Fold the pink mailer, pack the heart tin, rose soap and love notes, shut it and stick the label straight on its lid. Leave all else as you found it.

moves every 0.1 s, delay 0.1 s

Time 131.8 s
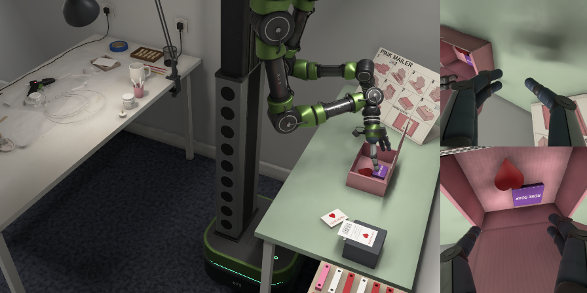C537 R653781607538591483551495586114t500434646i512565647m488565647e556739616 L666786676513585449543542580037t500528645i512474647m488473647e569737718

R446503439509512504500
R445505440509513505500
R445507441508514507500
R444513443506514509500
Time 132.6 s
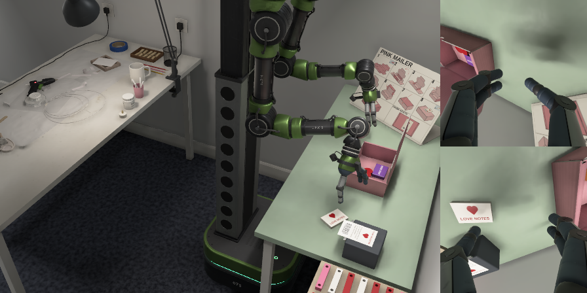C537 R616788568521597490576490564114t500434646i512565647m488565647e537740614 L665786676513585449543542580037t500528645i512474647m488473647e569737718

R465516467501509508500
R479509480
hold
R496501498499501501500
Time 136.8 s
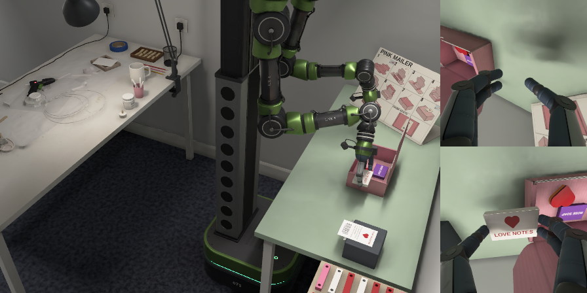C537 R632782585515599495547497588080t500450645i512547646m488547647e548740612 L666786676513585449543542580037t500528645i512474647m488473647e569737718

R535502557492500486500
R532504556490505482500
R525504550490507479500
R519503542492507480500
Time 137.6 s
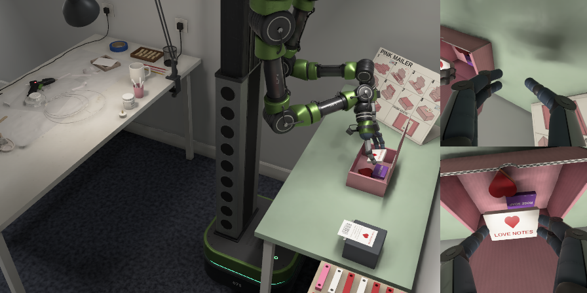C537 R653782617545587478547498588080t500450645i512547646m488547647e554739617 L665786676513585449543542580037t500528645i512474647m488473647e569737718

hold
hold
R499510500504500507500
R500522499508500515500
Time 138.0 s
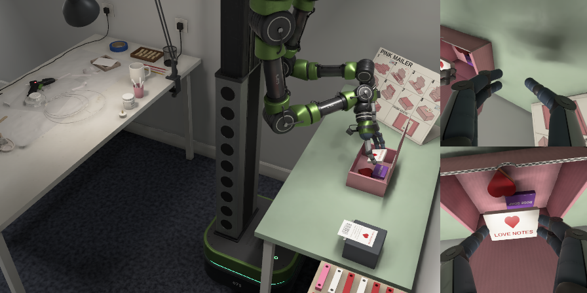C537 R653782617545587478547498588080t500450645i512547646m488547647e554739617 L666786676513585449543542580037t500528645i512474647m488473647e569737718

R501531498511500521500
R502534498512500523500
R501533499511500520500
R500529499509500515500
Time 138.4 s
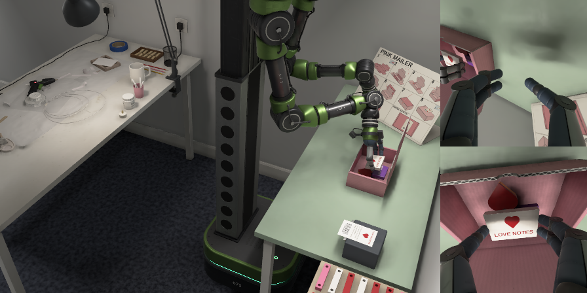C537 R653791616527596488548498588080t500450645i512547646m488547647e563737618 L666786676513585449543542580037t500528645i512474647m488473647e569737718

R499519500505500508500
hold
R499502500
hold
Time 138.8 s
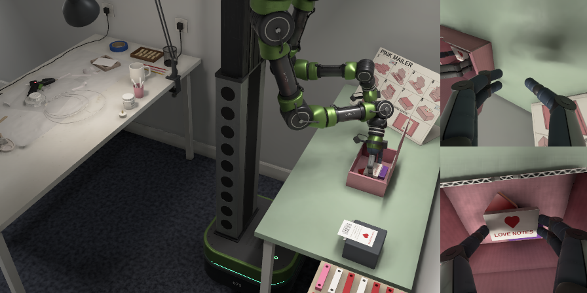C537 R653799617514599495548497588080t500450645i512547646m488547647e569735618 L666786676513585449543542580037t500528645i512474647m488473647e569737718

R499500499500500500500
hold
R499499500t500505500i500496500m500496500
Rt500501500i500500501m500500501
Rt500498500i500502500m500502500
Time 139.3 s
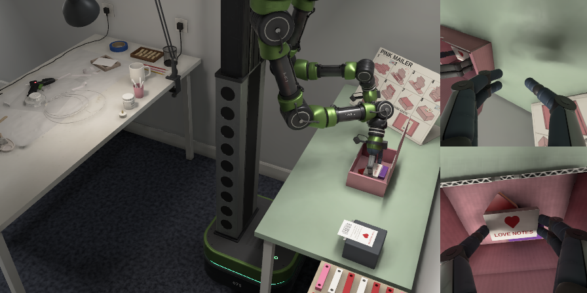C537 R653800616513599496548497588080t500450645i512547646m488547647e570735618 L666786676513585449543542580037t500528645i512474647m488473647e569737718

Rt500497500i500502500m500503500
Rt500496500i500503500m500503500
Rt500495500i500505500m500506500
Rt500497500
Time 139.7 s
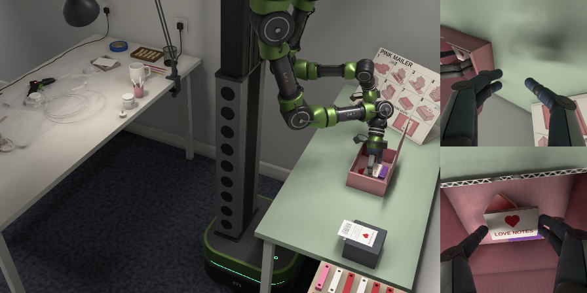C537 R653800617514599495548497588086t500447645i512550647m488550647e570735618 L666786676513585449543542580037t500528645i512474647m488473647e569737718

Rt500499500
Rm500501500
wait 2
R499498500 L499498500
R499493500e501493500 L499493500e501494500
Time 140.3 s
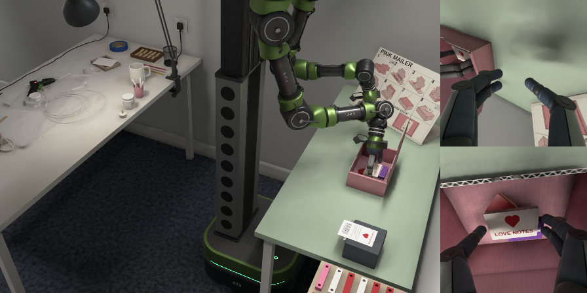C537 R653800616514599495548497588093t500444645i512554647m488554647e570735618 L666786676513585449543542580037t500528645i512474647m488473647e569737718

R499485500e501485500 L499485500e501486500
R499477500e501477500 L499476500e501478500
R499470500e500474500 L499470500e501474500
R498467500e500473500 L499467500e501473500
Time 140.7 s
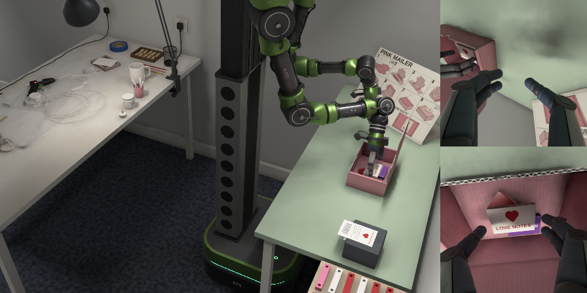C537 R653794617513599495548497588093t500444645i512554647m488554647e570731618 L666780676513585449543542580037t500528645i512474647m488473647e569733718

R498469500e500473500 L499469500e501473500
R499471500e501473500 L499471500e501473500
R499473500e501473500 L499473500e501473500
R500472500e501473500 L499472500e501473500
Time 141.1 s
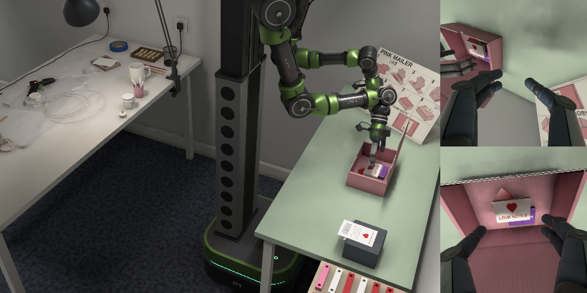C537 R653784617513599495548497588093t500444645i512554647m488554647e569722618 L666770676513585449543542580037t500528645i512474647m488473647e569724718

R499473500e501473500 L498473500e500473500
R499473500e501473500 L498472499e500473500
R499473500e501473500 L498473499e500473500
R499474499e501473500 L499474500e501473500
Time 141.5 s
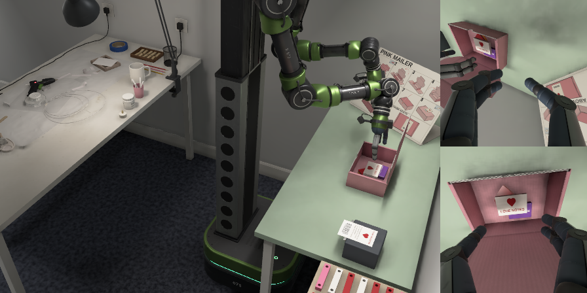C537 R653776617513599495548497588093t500444645i512554647m488554647e569713618 L666762676513585449543542580037t500528645i512474647m488473647e569715718

R499477499e501473500 L499478500e500473500
R499484499e501478500 L499484500e500478500
hold
hold
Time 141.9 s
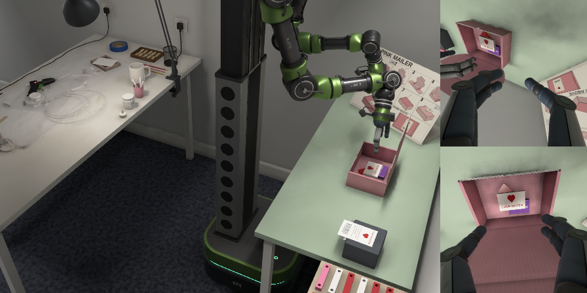C537 R653768616514599496548497588093t500444645i512554647m488554647e569704618 L666754676513585449543542580037t500528645i512474647m488473647e569706718

hold
hold
R498489497503508491500t500507500i500493500m500494500 L496510492t500501500i500499500m500499500
R497479494505515481500t500512500i500488500m500489500 L493522482
R496468491508522472500t500512500i500488500m500489500 L489539469499501500500t500501500i500499500
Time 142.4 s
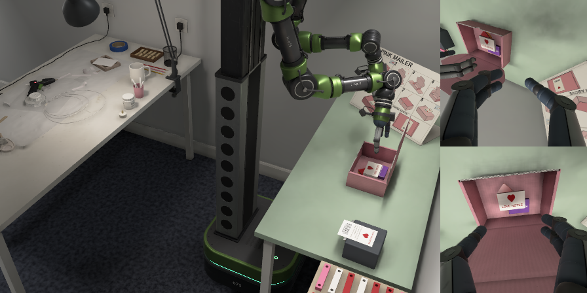C537 R653767616515599496549496587090t500446645i512553647m488553647e569703618 L665754675513585449543542580037t500528645i512473647m488473647e569704719

R495464489510525468500t500512500i500488500m500489500 L486549460
R497464490510527467500t500512500i500488500m500488500 L485557455498501500500
R499467491510529468500t500512500i500488500m500488500 L485558455
R504472494510532471500t500503500i500498500m500493500 L486551461
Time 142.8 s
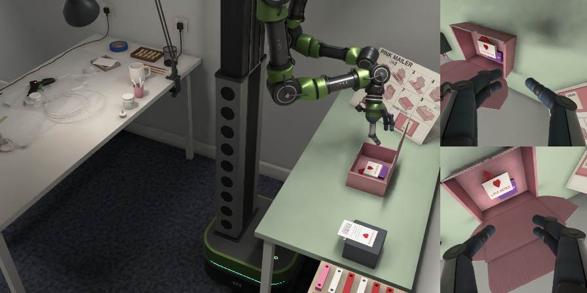C537 R653756613547588496565468569060t500462645i512537647m488539647e553707614 L662770663513584448543543579039t500529645i512473647m488473647e573705722

R507476496512534475500t500504499i500497499m500497499 L489540469499500499500
R511479498514537481500t500503500i500496500m500497500 L493524482
R513480499517538487500t500502500i500498500m500498500 L496511492
R514481499520539491500t500505499i500496499m500495499
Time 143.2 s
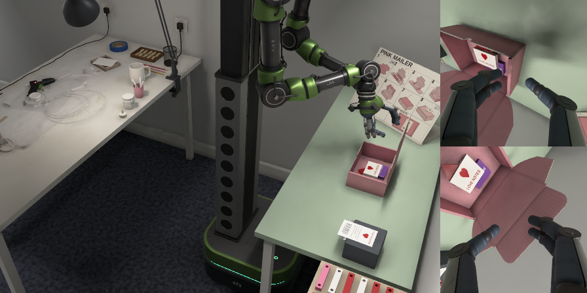C537 R656747611568571484572440535046t500468645i512531646m488532646e546708613 L658785652513584447544543579039t500529645i512473647m488473647e579706721

R513483498522538494500t500501500i500499500m500499500
R512485497522536494500t500504500i500497500m500497500
R509487496519532495500t500500501i500499501m500499501 L499499500
R505491497513522496500t500502500i500498500m500498500
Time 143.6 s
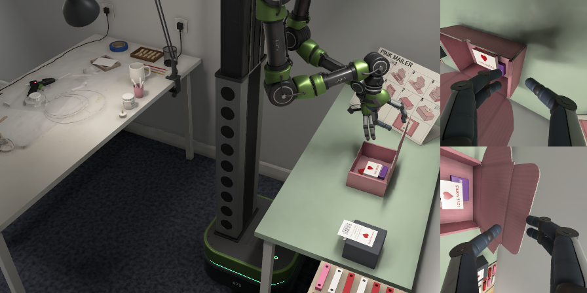C537 R660742610565570471572431492041t500471645i512529646m488529646e553707614 L658786651513583447544543579039t500529645i512473647m488473647e580706721

R502495498t500499500i500500501m500499500
Rt500499500i500501500m500500499
Ri500501500m500501500
Rm500501500
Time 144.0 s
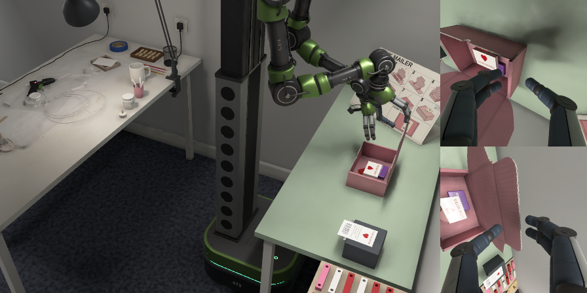C537 R662739609561572466563431466039t500472645i512528647m488527646e556706614 L658786651513583447544543579039t500529645i512473647m488473647e580706721

R499500500500500500500
R501503499t500505500i500495500m500495500 L500504498t500495500i500505500m500505500
R506509498 L501511495
R511514496i500495500 L501517492i500505500m500505500
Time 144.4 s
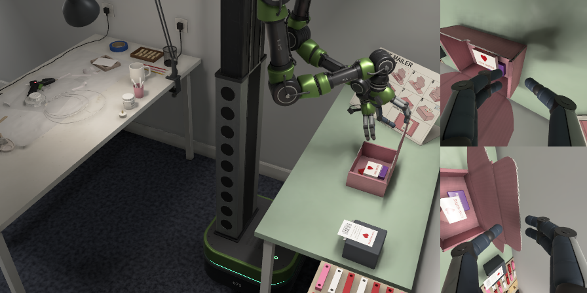C537 R663739609561572466563431465035t500474645i512526647m488526646e556706614 L658786651513583447544543579034t500526645i512475647m488475647e580706721

R513516494t500505500i500495500m500496500 L502520489t500496500i500505500m500505500
R513515494i500495500m500496500 L502519489t500496500i500505500m500505500
R510512495t500504500i500495500m500496500 L501515490t500496500i500505500m500505500
R506508497t500504500i500495500m500496500 L500510493t500496500i500506500m500502500
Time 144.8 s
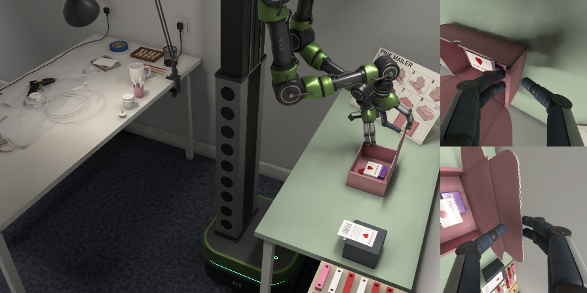C537 R667745607560572466563431465024t500479645i512520647m488521646e559706614 L659793647513583446544543579024t500521645i512481647m488480647e583707718

R501503498500500499500t500504500i500495500m500496500 Lt500496500i500506500m500500499
R499501500t500504500i500495500m500496500 Lt500496500i500506500m500499500
R497500501t500504500i500495500m500496500 Lt500496500i500506500
R497499502499500499500t500505500i500495500m500496500 Lt500496500i500506499
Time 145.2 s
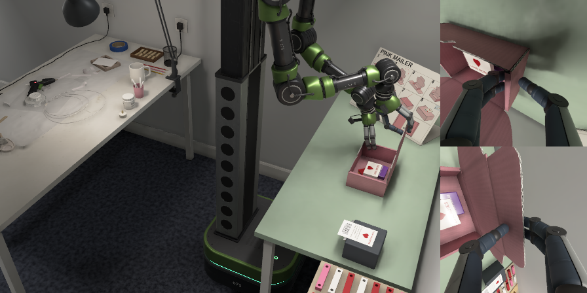C537 R668746606561572466563430465015t500484645i512514647m488516646e560706614 L659795646513583447544543579015t500516645i512487647m488481646e585707717

R496499502499500498500t500505500i500495500m500496500 Lt500496500i500501499
R496500502499500498500t500505500i500494500m500496500 Lt500496500
R495500502499500498500t500499500i500499499m500495500 Lt500497499i500505499m500504499
R495500502499500498500t500499500m500498500 Lt500489495i500512496m500510497
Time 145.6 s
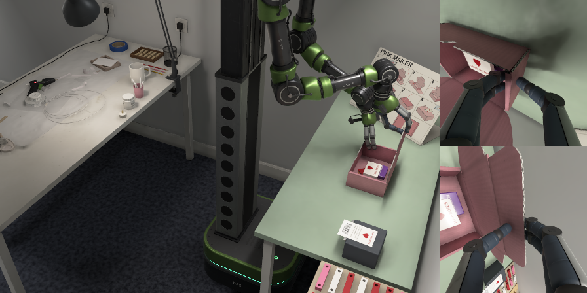C537 R667747607562570466562429466007t500488646i512511648m488512647e558706614 L659795646513584447544543579011t500513646i512488647m488480647e585707717

R495500502499500498500t500509496i500491496m500495497 Lt500482490i500519492m500516494
R495500502499500497500t500518492i500485494m500489495 Lt500480489i500520490m500515494
R495499502499500497500t500523487i500481491m500484492 Li500520490m500515494
R494500503497500494500t500521489i500482492
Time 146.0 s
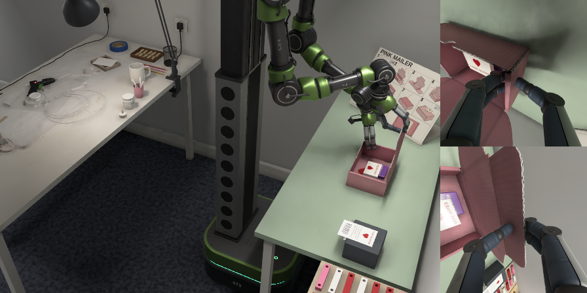C537 R666747608564568465560427467002t500490644i512509646m488510646e556706614 L659795646513584447544543579005t500510644i512490647m488485645e585707717

R493502503493500489500i500482492
R491504504490500483500t500518491
R490506505489500480500i500481491
R489507505489500478500 L499499500
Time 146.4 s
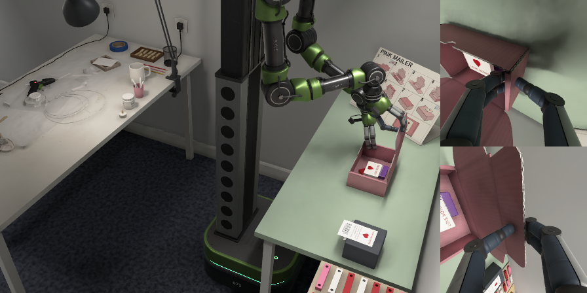C537 R664747609572557460550418473000t500492643i512509647m488510646e549707614 L659795646513584447544543579005t500510644i512490647m488485645e585707717

R490508504488500478500
R491509503488500478500t500517492m500483492
R492510503488500478500
R492511503488500478500
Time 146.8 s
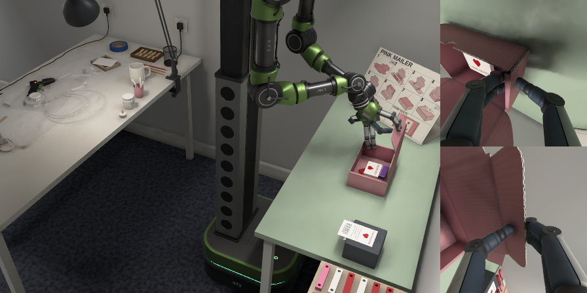C537 R662749610583532454528405485000t500493643i512510647m488510646e538708612 L659795646513584447544543579005t500510644i512490647m488486645e586707716

R491514504488500478500
R489517504489500480500
R488521505490500482500
R489524504491500483500t500514493i500479490m500482491
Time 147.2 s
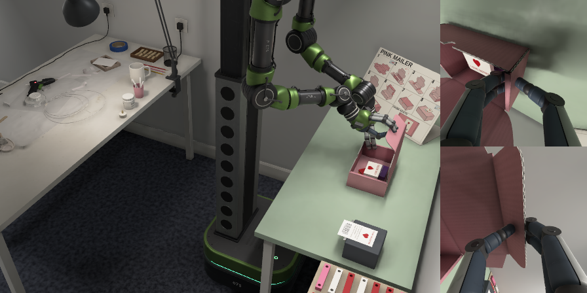C537 R659752612587504451504400498000t500495642i512510647m488510646e534707610 L659795646513584447544543579005t500510644i512490647m488486645e586707716

R492528502491500484500
R497528500491500485500
R501528498492500486500
R503523497494500489500
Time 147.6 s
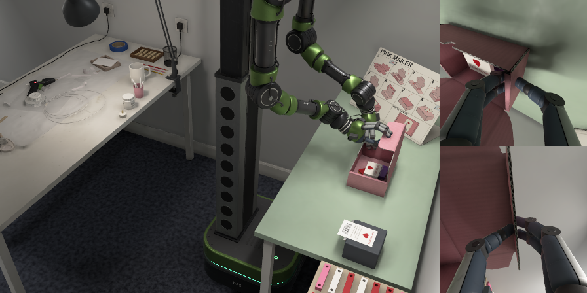C537 R657759613586485452487401508000t500494643i512509646m488509645e538708611 L659795646513584447544543579005t500510644i512490647m488486645e586707716

Rm500485493
hold
R499504499
hold
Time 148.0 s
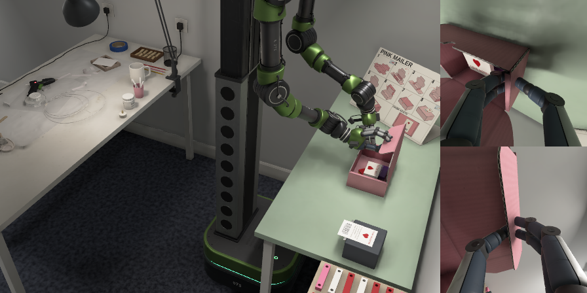C537 R658764612584473453477404513000t500493644i512508646m488508645e545708614 L659795646513584447544543579005t500510644i512490647m488486645e586707716

hold
hold
hold
R498498500501500503500t500508496i500490496m500493497 Lt500491496i500511495m500507497
R497492500502500505500t500501500i500499500m500499500 L499498501t500501500i500501500m500501500
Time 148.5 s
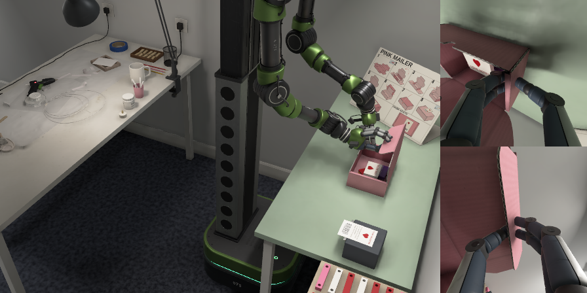C537 R658764612584473453477404513000t500493644i512508646m488508645e545708614 L659795646513584447544543579005t500510644i512490647m488486645e586707716

R496486500504501509500t500499500i500501500m500502500 Lt500501500i500499500m500499500
R496483500507501512500t500498500i500503500m500503500 Lt500502500i500497500m500497500
R498481500509501516500t500496500i500503500m500503500 Lt500503500i500497500m500496500
R500481499510500517500t500491500i500508499m500508500 L499498501t500508500i500489499m500492500
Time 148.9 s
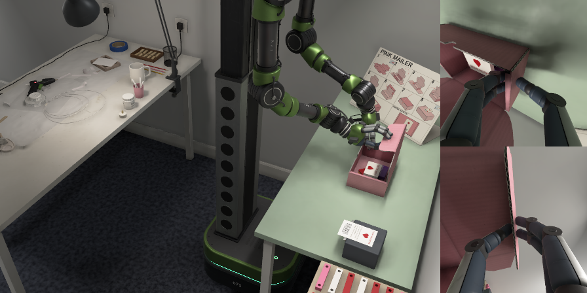C537 R657760612586482452485402509003t500491645i512511647m488511645e539708612 L659795646513584447544543579010t500513644i512488647m488483646e585707717

R501483499510500518500t500485500i500515499m500516500 L499497502t500511501i500487499m500490500
R501486500509500518500t500487501i500513500m500516501 L499495503t500510501i500490500m500493501
R498487502509500516500i500507500m500508501 L498490506i500495500m500498501
R492488505508499514500m500500501 L497485510
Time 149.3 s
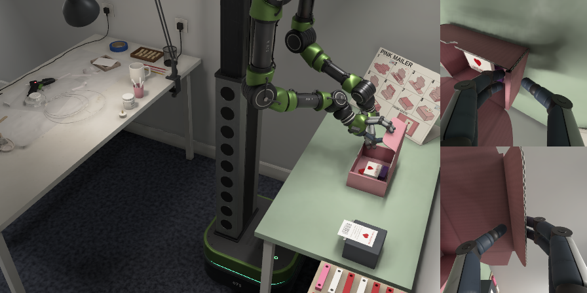C537 R658755612587506451505400497030t500478645i512524646m488525646e533707610 L659794647513584447544543579031t500523645i512476646m488474646e585707717

R482488510506500511500t500498500 L495478515
R474487511505499508500 L496473517499499502500
R472487497508495507500 L506470514496492510500
R473488478511489508500 L519470509492484519500
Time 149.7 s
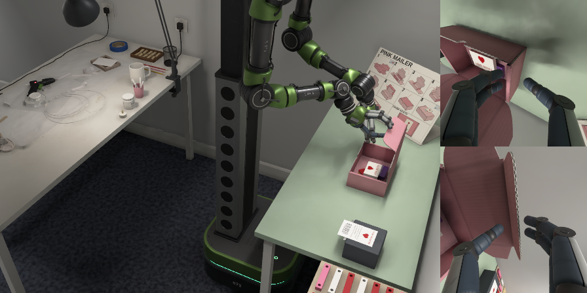C537 R653752614585523453520403489034t500474646i512525646m488525647e530707608 L658788651513583446544544579034t500525645i512475647m488474647e580706720

R478490465514486507500 L530471504489478526500t500501500
R481493461515484506500 L534471503488476529500
R485497462515484504500 L535472503488476531500
R488501462516484504500 L535472504488476531500
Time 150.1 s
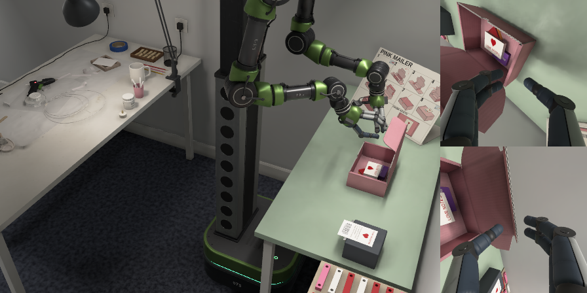C537 R645749606588536470531407478035t500474645i512525646m488525647e516704610 L665778653504579439513560579034t500526645i512475647m488475647e586707713

R491505459517483506500 L534471504488476531500
R495508455519481509500 L533471504488476531500
R500512453522480512500 L533473499488476531500
R505515453524479514500 L533477493489477531500
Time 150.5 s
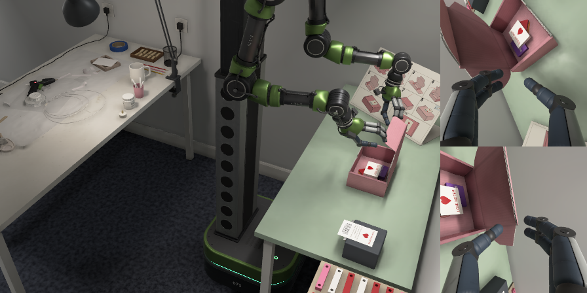C537 R642750594589545492541414469035t500474645i512525646m488525647e520705621 L676769654497571430473567569035t500526645i512475647m488475647e603707707

R508519454524480515500 L530485486491478528500
R510520456523481515500 L524492483493481525500
R510519461521484514500 L514497486496488516500
R508515468518487513500 L505498493498494508500
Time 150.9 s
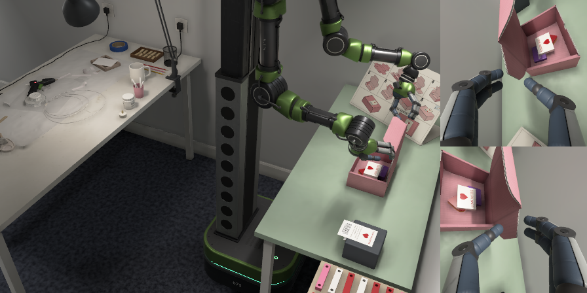C537 R644757578577556530564435459035t500474645i512525646m488525647e545707609 L688762650494559420431556546035t500526645i512475647m488475647e620703704

R504509480512492509500
hold
hold
hold
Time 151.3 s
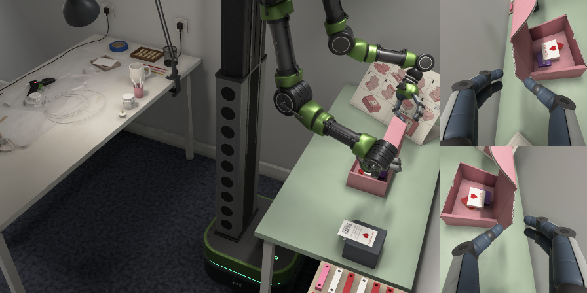C537 R646761569566557549575450457035t500474645i512525646m488525647e561704594 L689762648494558419425551542035t500526645i512475647m488475647e623702704

R499500501499500500500
R500500500
R502503502t500505500i500496500m500495500 L499502497t500496500i500505500m500506500
R505508506499499499500 L496507492
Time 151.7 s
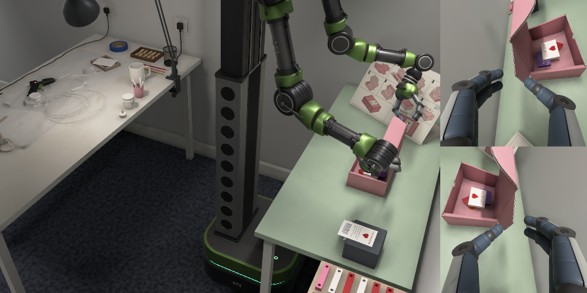C537 R646762570566558548575450458035t500474645i512525646m488525647e561704594 L689762648494558418425551542035t500526645i512475647m488475647e623702704

R507512511499499498500t500505500i500496500m500495500 L493512488499500499500t500496500i500505500m500506500
R508515513t500505500i500496500m500495500 L491515486t500496500i500505500m500506499
R508514514t500505500i500496500m500495500 L492515485t500496500i500505500m500506500
R508514514t500505500i500496500m500495500 L493514485t500496500i500505500m500505500
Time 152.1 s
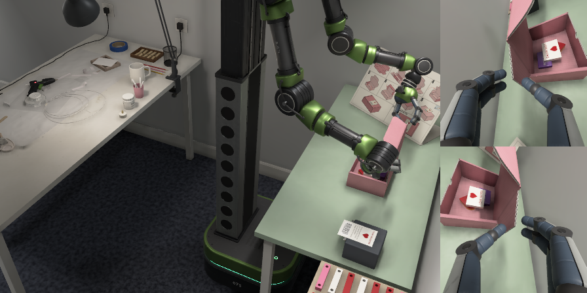C537 R648765572566557549575448459023t500480645i512521646m488519647e562703594 L688765645494557418425552541023t500522645i512480647m488481647e623702703

R507511511t500505500i500496500m500495500 L494511488t500496500i500505500m500505500
Rt500505500i500496500m500495500 Lt500496500i500505500m500505500
R501502503t500505500i500496500m500495500 Lt500496500i500505500m500505500
Rt500505500i500496500m500495500 Lt500496500i500505500m500505500
